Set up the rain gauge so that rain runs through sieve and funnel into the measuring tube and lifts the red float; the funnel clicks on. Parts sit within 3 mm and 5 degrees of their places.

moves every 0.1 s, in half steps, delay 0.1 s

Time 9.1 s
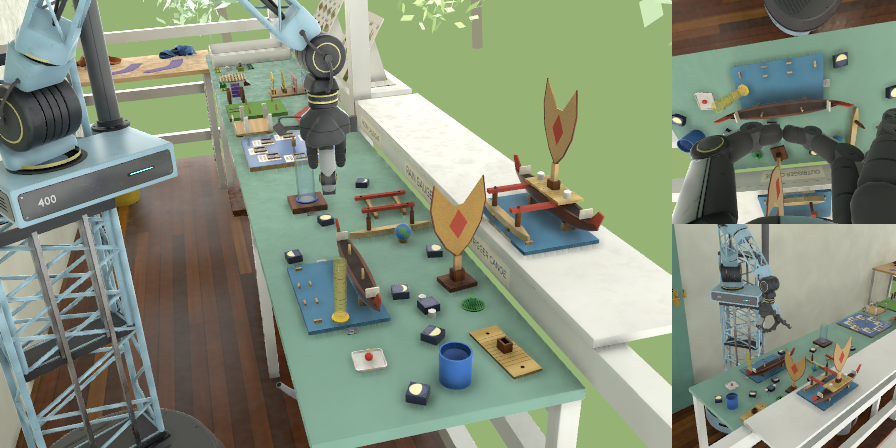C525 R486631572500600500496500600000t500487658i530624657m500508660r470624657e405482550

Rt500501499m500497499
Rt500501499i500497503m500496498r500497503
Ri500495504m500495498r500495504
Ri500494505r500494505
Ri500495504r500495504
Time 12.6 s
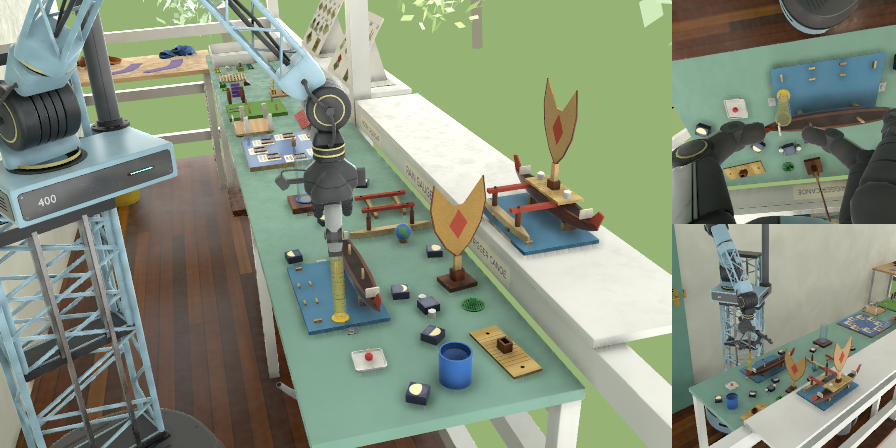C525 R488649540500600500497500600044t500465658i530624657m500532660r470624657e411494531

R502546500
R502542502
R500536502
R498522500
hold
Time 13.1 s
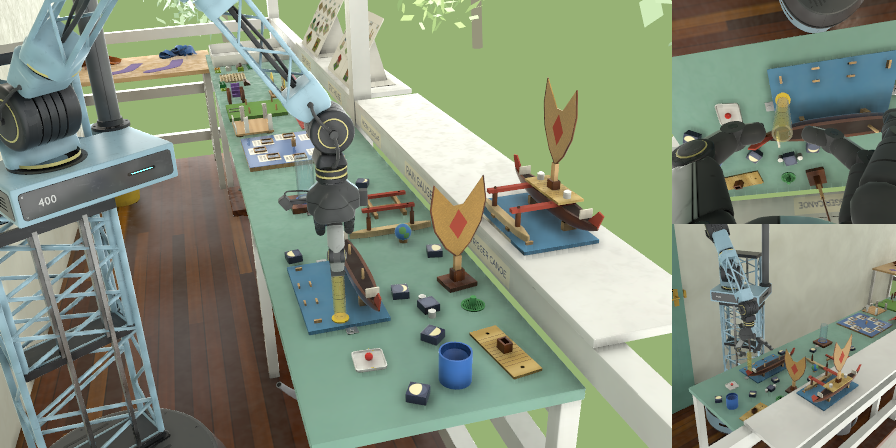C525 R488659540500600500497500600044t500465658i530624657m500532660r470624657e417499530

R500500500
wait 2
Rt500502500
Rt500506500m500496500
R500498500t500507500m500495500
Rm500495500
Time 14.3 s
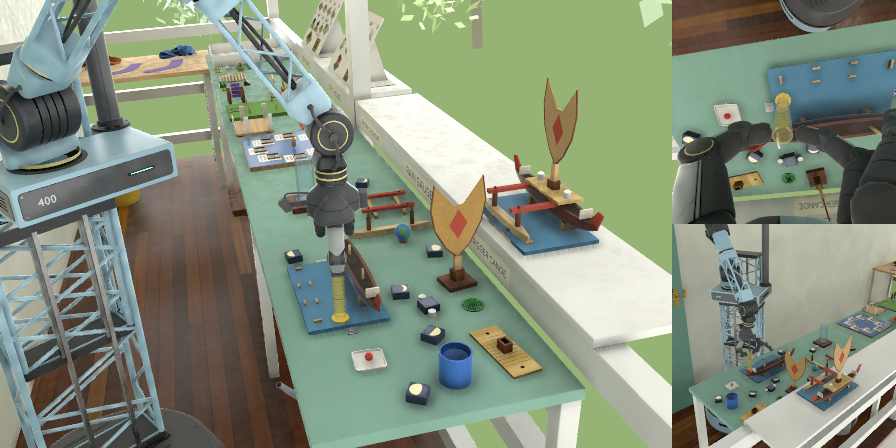C525 R488659540500600500497500600026t500473658i530624657m500523660r470624657e417499530

Rt500504500m500495500
Rt500499499m500499499
Rt500501498i500498503m500496497r500498503
Rt500504498i500495505m500492496r500495505
Rt500505498i500493506m500491496r500493506
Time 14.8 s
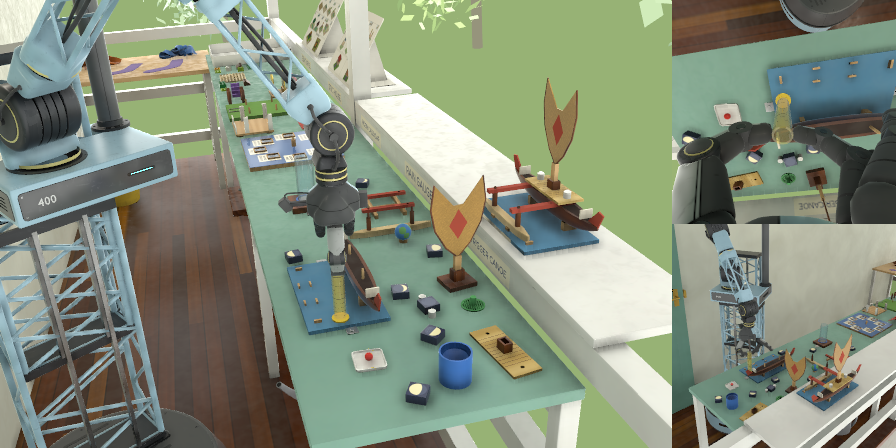C525 R488659540500600500497500600021t500474657i530623659m500519659r470623659e417499530

Rt500506498i500492506m500491497r500492506
R500486500t500506498i500492506r500492506
R500468500t500507498i500492506r500492506
R498444502500498500500i500492505m500491496r500492505
R497424506500494500500i500492505r500492505
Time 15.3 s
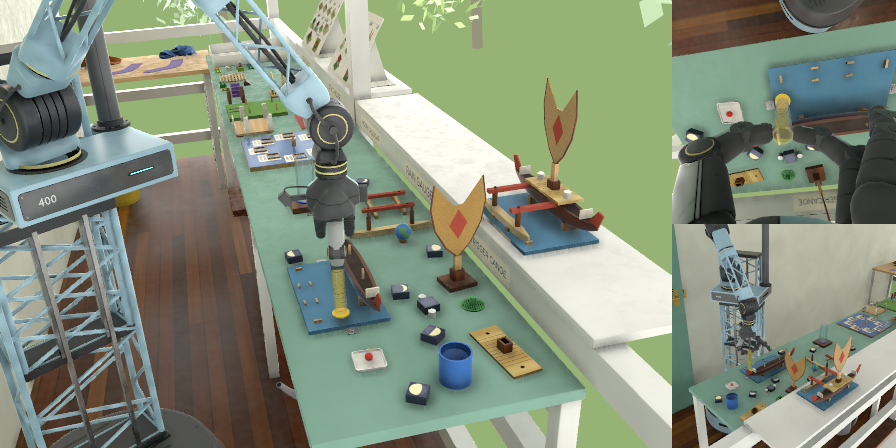C525 R488652540500600500496500600020t500476658i530610668m500519660r470610668e413495531

R495418528500492500500i500492505r500492505
R490426557500490500500i500492505r500492505
R488446585500488500500
R486466601500488502500
R486478605500488502500
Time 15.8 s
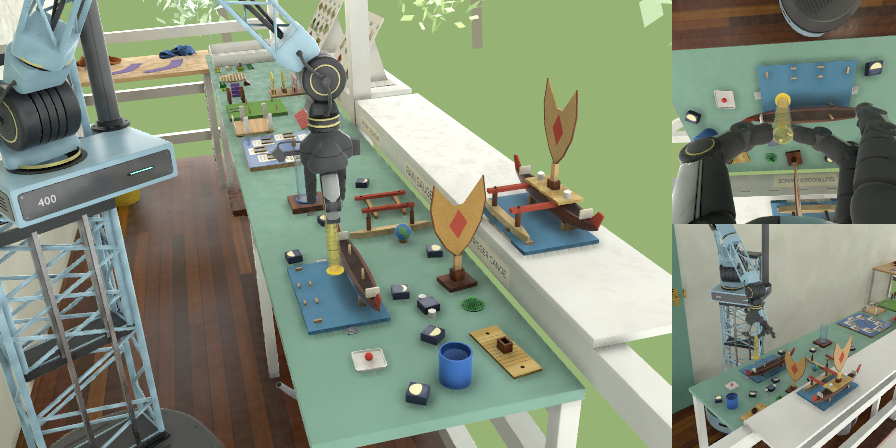C525 R486635557500600500486500599020t500476658i530600675m500519660r470600675e405485540

R484482607502486500500
R482484607502488500500
R482484607500488500500
R486486607500488500500
R486486607502488500500
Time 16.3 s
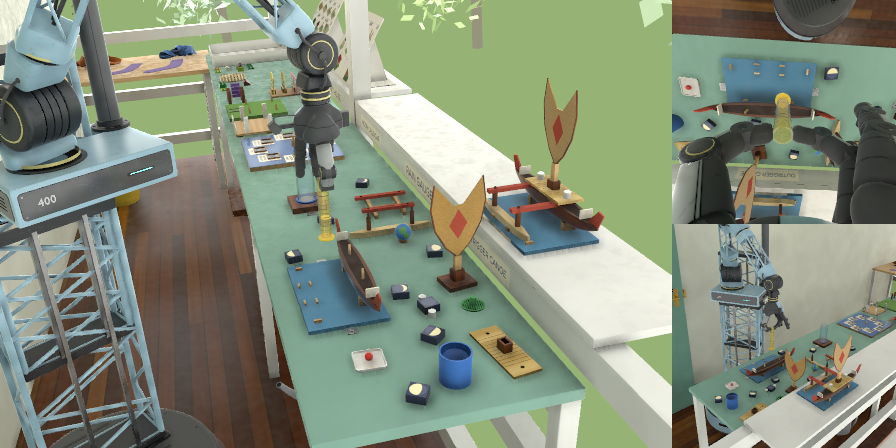C525 R481631586500600499475501597020t500476658i530600675m500519660r470600675e405481553

R484484607502486502500
R482484607500486502500
R484484607500488500500
R484484607502488500500
R484484607502488500500
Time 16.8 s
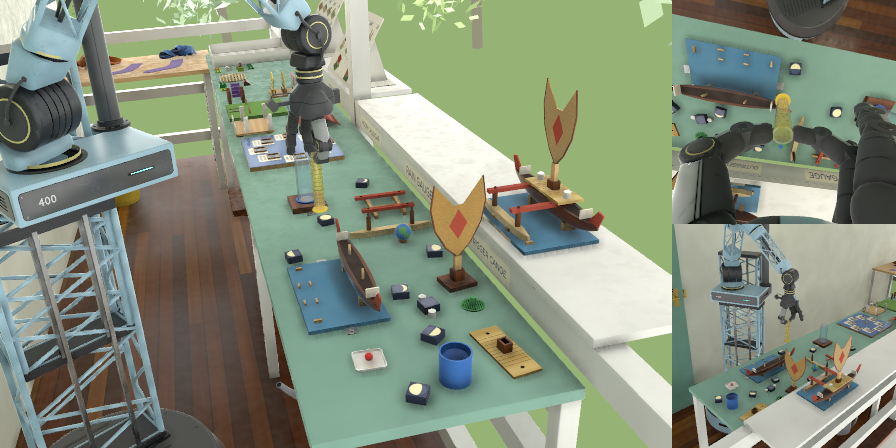C525 R477627615500600500463500593020t500476658i530600675m500519660r470600675e407480565

R484486607502488500500
R483484609502488500500
R484484607500488500500
R484484605500486500500
R484484607502486500500
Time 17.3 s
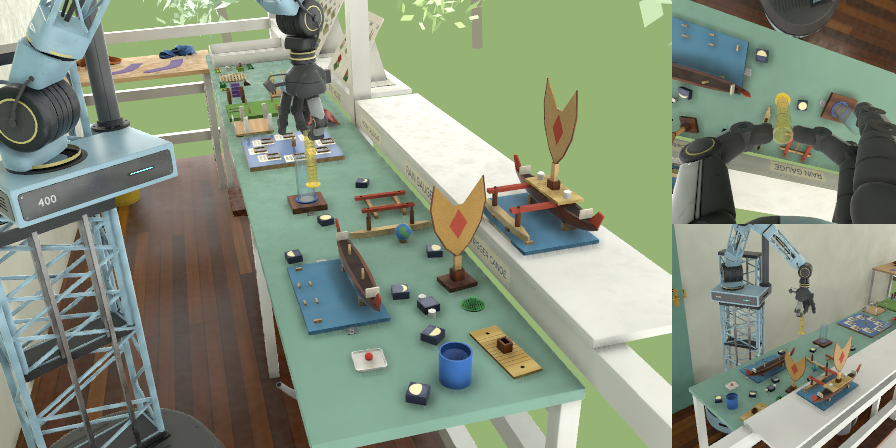C525 R473623644500600500453500588020t500476658i530600675m500519660r470600675e411482577

R484484607502488500500
R484484607502488500500
R484484607500488500500
R484486607500488500500
R484488603502488498500
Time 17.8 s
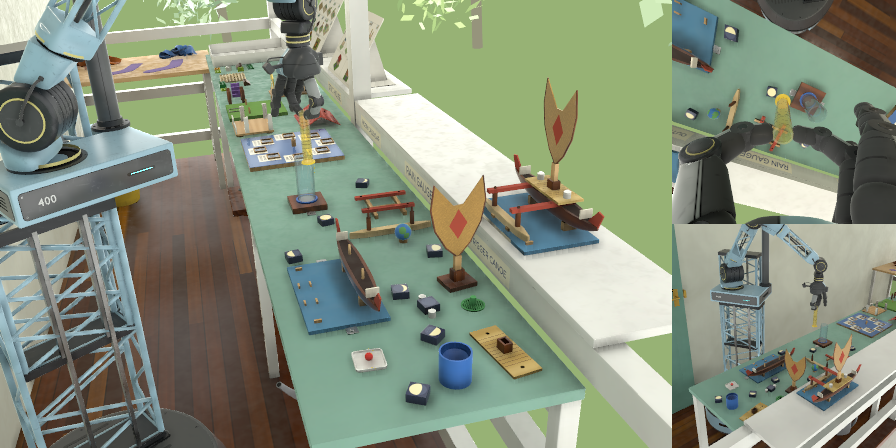C525 R468619673499600500443500582020t500476658i530600675m500519660r470600675e417486591

R485490595502488498500
R487494575500490500500
R491500555500494500500
R495504532502496500500
hold
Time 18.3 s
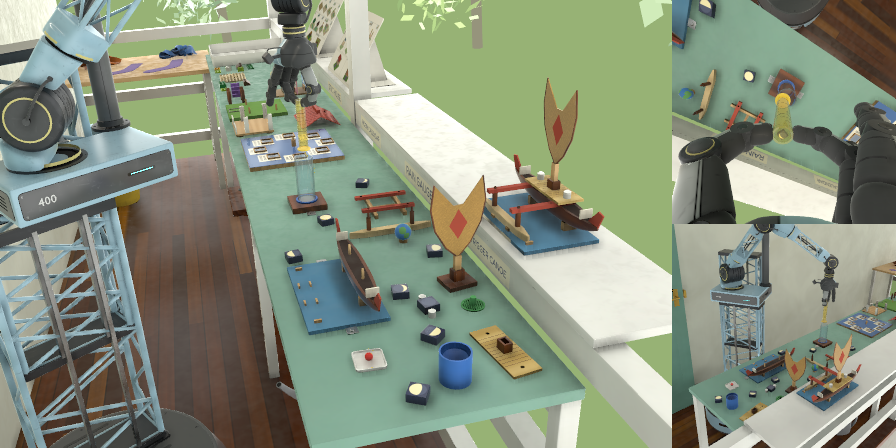C525 R465618692500600500437500577020t500476658i530600675m500519660r470600675e421491602

hold
hold
hold
R496510502
R494522501
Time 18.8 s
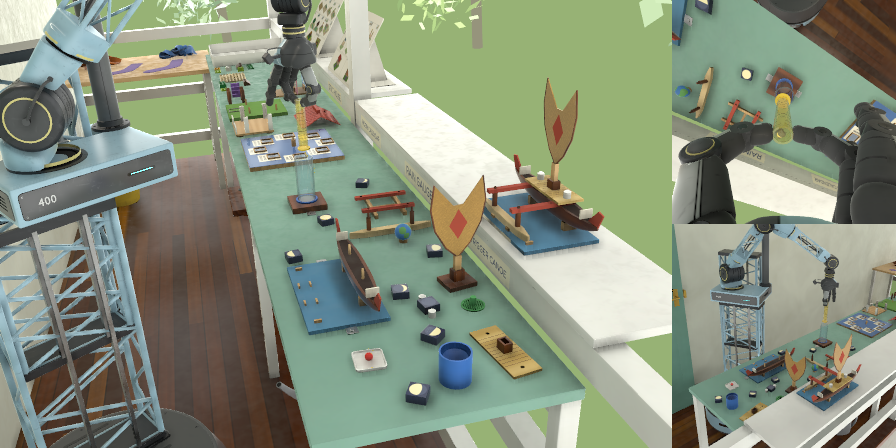C525 R465619692500600501437499577020t500476658i530600675m500519660r470600675e421491602

R494534501
R498542502
R498552502
R498560500
R498566500
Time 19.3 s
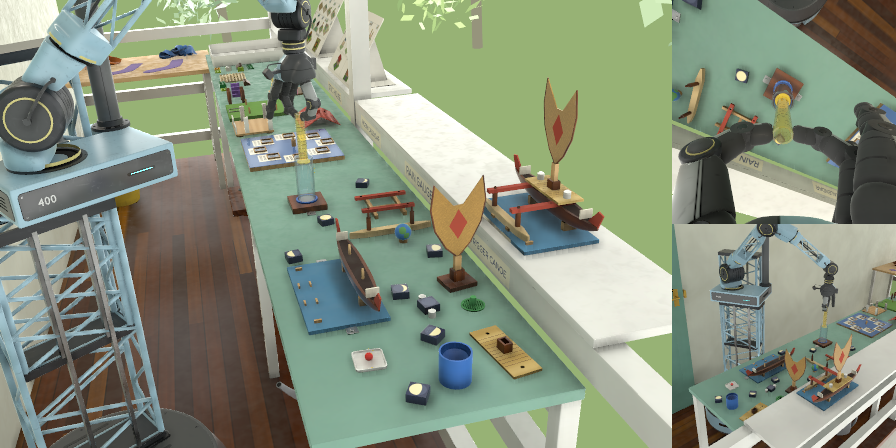C525 R464631692499600500437499577020t500476658i530600675m500519660r470600675e425496605

R500566500
R500564498
R498562500
R498556498
R500546498
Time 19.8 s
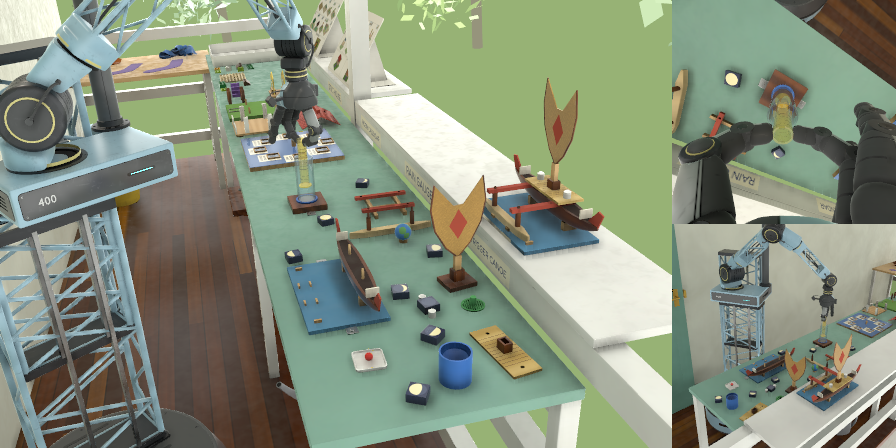C525 R464649692499600500437499577020t500476658i530600675m500519660r470600675e431505610

R500536500
R498526500
R498514500
hold
hold
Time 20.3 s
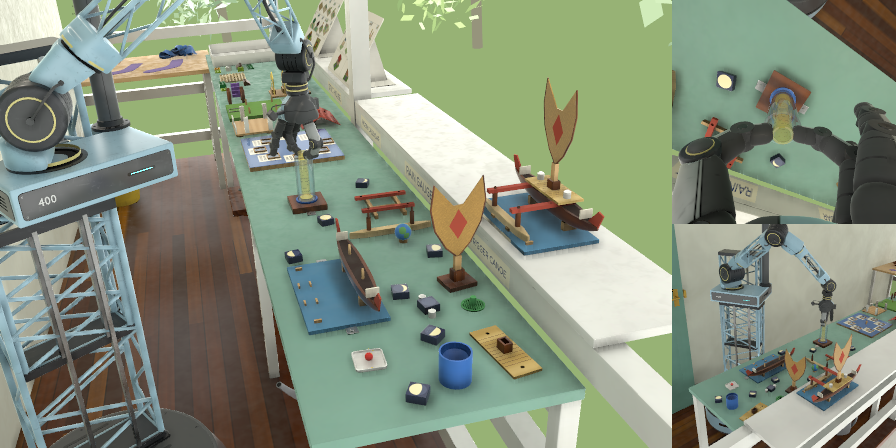C525 R464655692500600501437499577020t500476658i530600675m500519660r470600675e433508612

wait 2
R500500500t500503499m500495498
R500502500t500500499m500499500
Rt500499500m500501500
Rt500499500
Rt500499500m500501500
R498496498t500498500m500501500
R498480498t500494500i500502499m500505500r500502499
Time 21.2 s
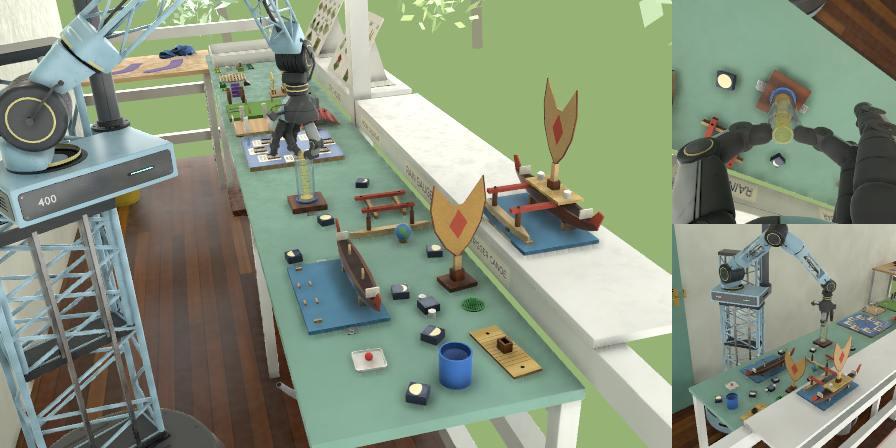C525 R464655692500600501437499577024t500474658i530600675m500521660r470600675e433508612

R501460494t500490501i500513492m500511499r500513492
R505454468500496500500t500492500i500515491r500515491
R512462437498492500500t500496500i500514490m500506500r500514490
R519480407500490500500i500511492r500511492
R520498393500490500500i500505496r500505496
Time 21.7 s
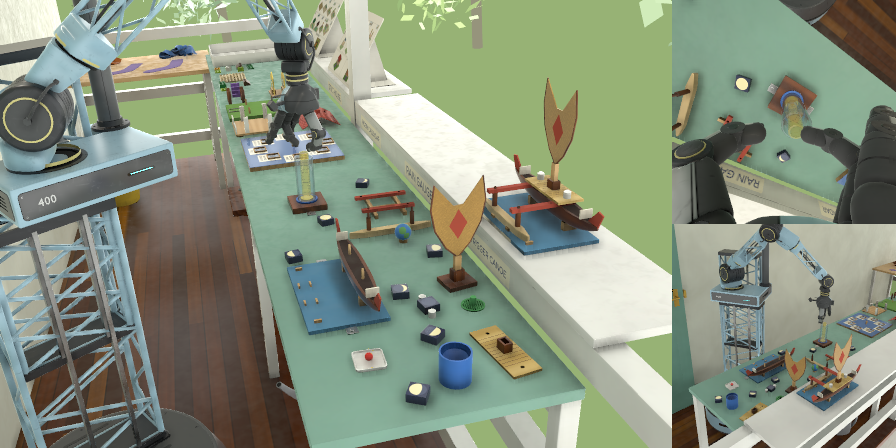C525 R467646680500600500433500574042t500466658i530615665m500531660r470615665e430500601

R521508387500490500500t500501500i500506495r500506495
R521510387500488500500i500505496r500505496
R523510388500488502500i500505496r500505496
R521512386498488502500i500505496r500505496
R521512387498490500500i500504496r500504496
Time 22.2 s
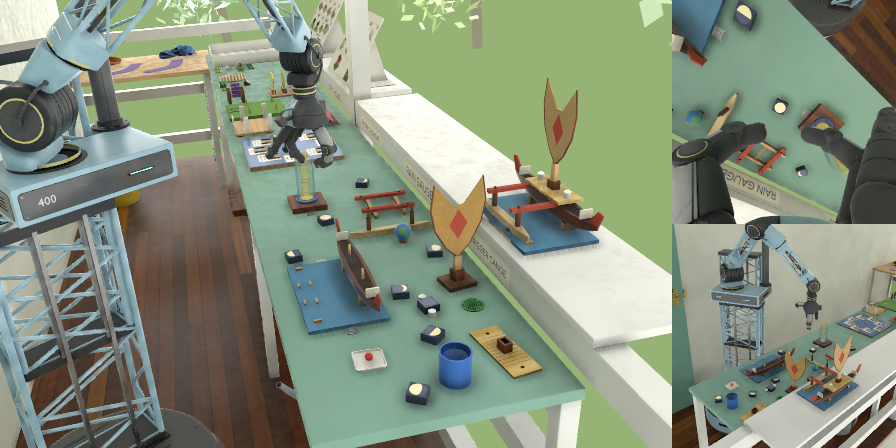C525 R473649650500600500425499566042t500466658i530622659m500531660r470622659e429497581

R521512389500490500500
R521510387500488500500i500503497r500503497
R523510386500488500500i500503497r500503497
R521512387498490500500
R521512387498490500500
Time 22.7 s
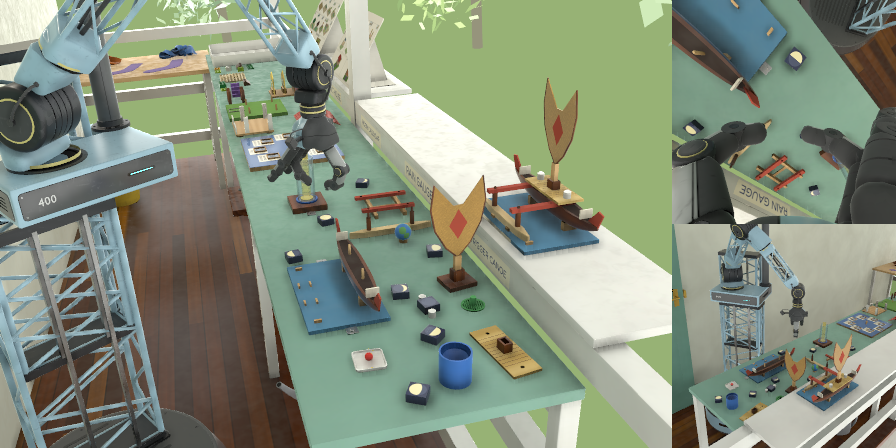C525 R479652619500600501418500558041t500466658i530621660m500531660r470621660e427497561

R523512388500488500500
R521510387500488500500i500503497r500503497
R521512387498490500500
R521512389498490500500
R523512388500488500500i500503497r500503497
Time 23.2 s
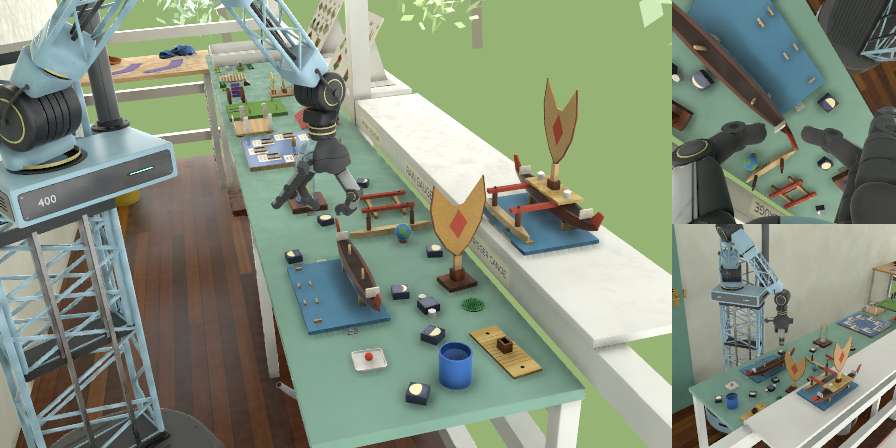C525 R484655589500600500413500549041t500466658i530619662m500531660r470619662e424500541

R523510386500488500500
R521510387500490500500i500503497r500503497
R521510389498490498500i500506494r500506494
R521512387498488498500
R521512387500488500500
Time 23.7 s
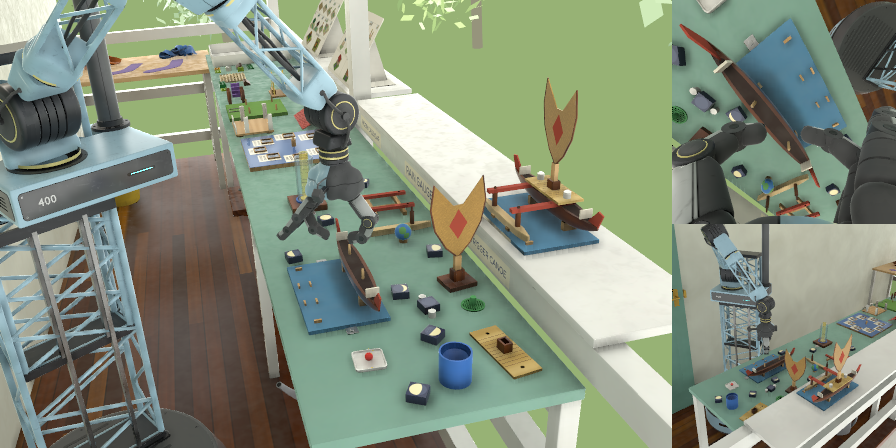C525 R491658559500600500408500539041t500466658i530619662m500531660r470619662e418506522

R521512387500490500500
R523512388498490500500
R523512390498490500500
R521514389498488500500
R521526391500488498500
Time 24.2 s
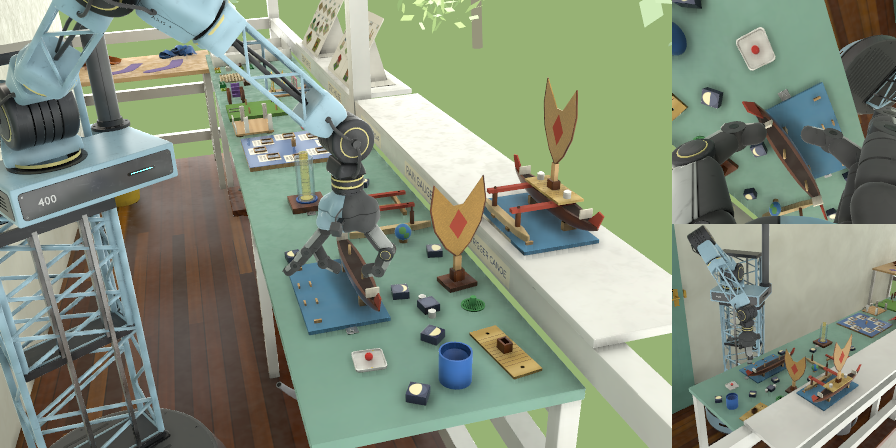C525 R496661528499600500404499528041t500466658i530619662m500531660r470619662e413515506

R520538397500490498500
R519552409498490498500
R515558427498490500500
R508556455498492500500
R504546478
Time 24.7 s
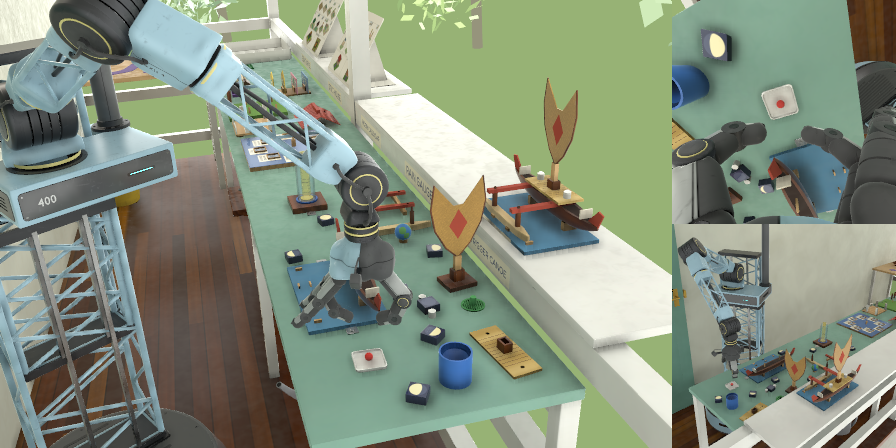C525 R501675506499600501402499519041t500466658i530619662m500531660r470619662e414530495

R501526494498498498500
R500508500
hold
hold
hold
R500512502t500504500m500497500
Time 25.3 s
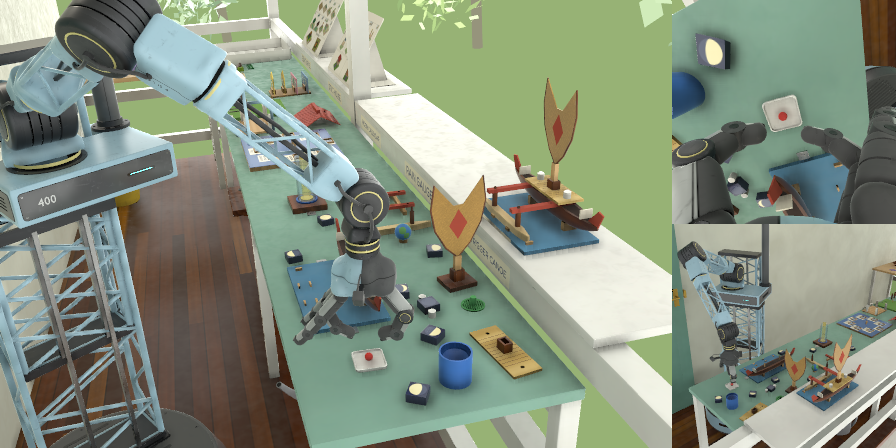C525 R501678505500600500402500518041t500466658i530619662m500531660r470619662e415532494

R500526502t500506500m500495500
R500538502m500495500
R500542502t500504500m500495500
R500538502m500495500
R500528502t500502500
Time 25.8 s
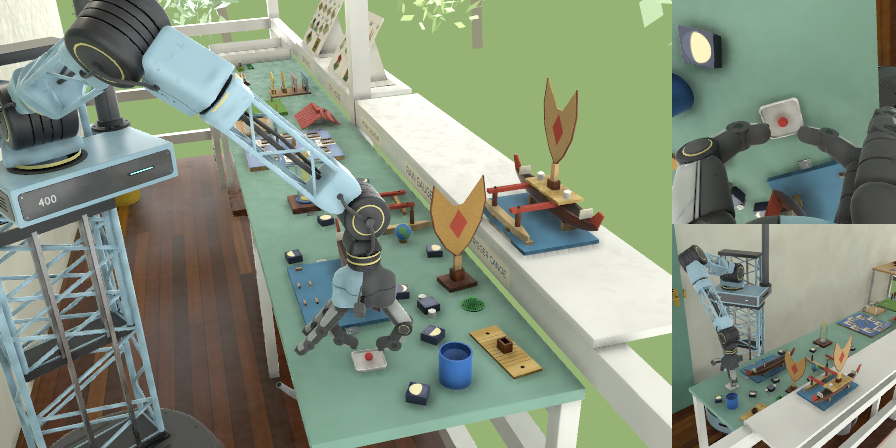C525 R501686506500600500402500518030t500472658i530619662m500525660r470619662e418538494

R500514500t500503500
Rt500500499i500505495m500498499r500505495
Rt500499500i500506495m500500501r500506495
Rt500499500m500499500
Rt500503499i500504497m500496498r500504497
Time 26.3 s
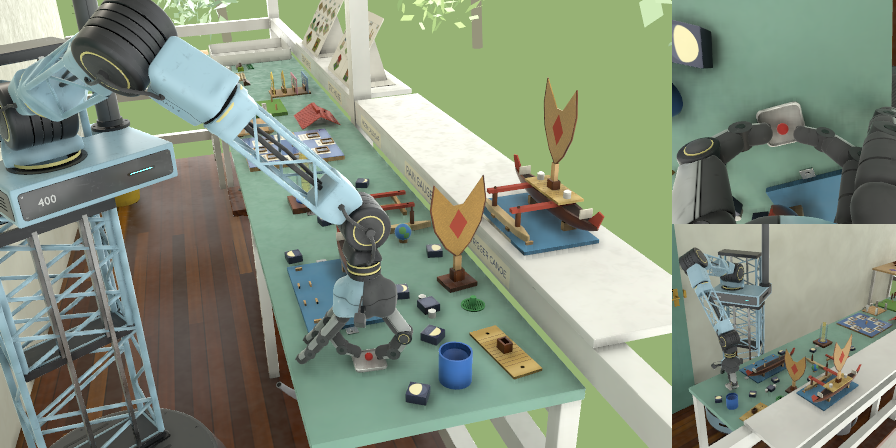C525 R501689506500600500402500518026t500473658i530621660m500522660r470621660e419539494

Rt500502500i500502498m500501500r500502498
Rm500501500
Rm500502501
Rt500501501i500501499m500499501r500501499
R500500500t500505500m500496500
R500502500m500495500
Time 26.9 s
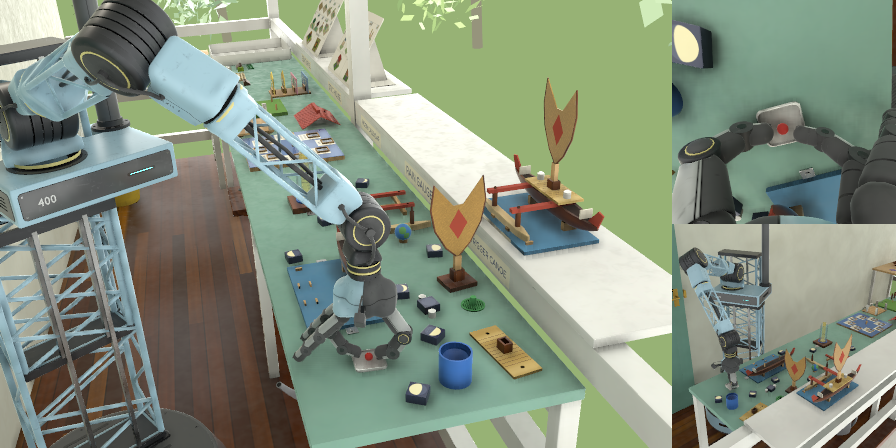C525 R501689506500600500402500518021t500476658i530624657m500521660r470624657e419539494

Rt500505500m500495500
Rt500504500m500495500
Rt500503500m500495500
Rt500503500m500495500
Rt500504500m500495500
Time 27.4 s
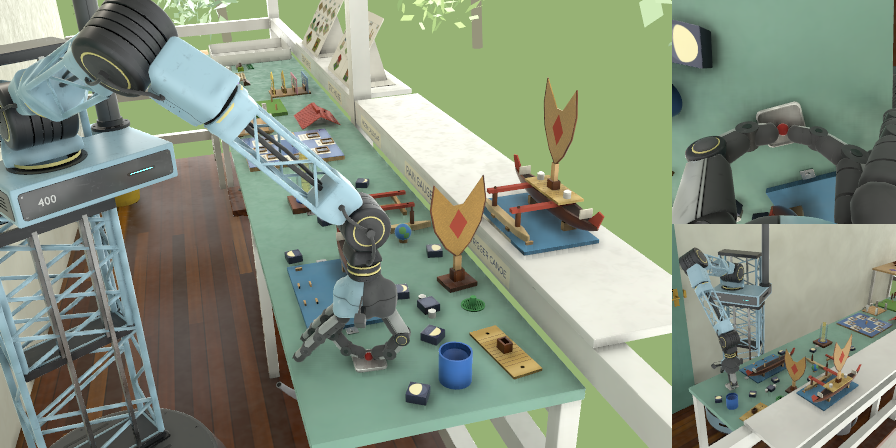C525 R501689506500600500402500518008t500482658i530625657m500513660r470625657e419539494

Rt500501500m500499500
Rt500501498i500498501m500497498r500498501
R500498500t500502498i500493506m500495497r500493506
R500492500i500493506r500493506
R500482500t500503498i500492506m500494497r500492506
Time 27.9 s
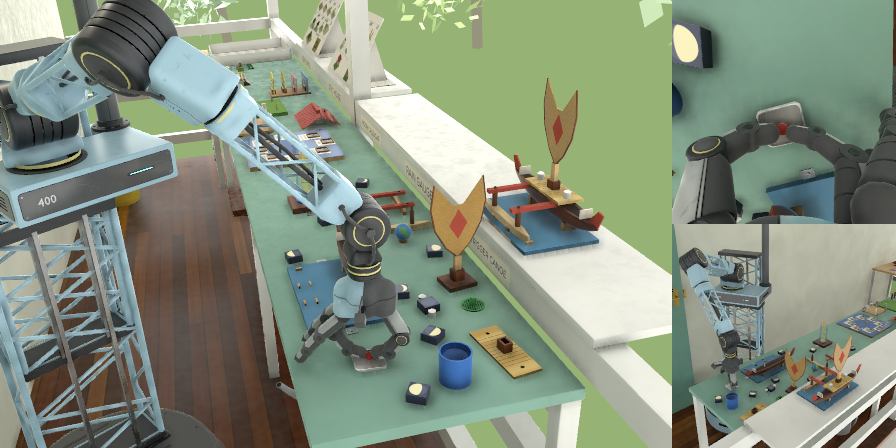C525 R501689506500600500402500518006t500482658i530619661m500512660r470619661e419539494

R498468500i500492506r500492506
R498454500i500492506r500492506
R500436504i500492505r500492505
R499420512i500492505r500492505
R492418537t500503499i500493504r500493504
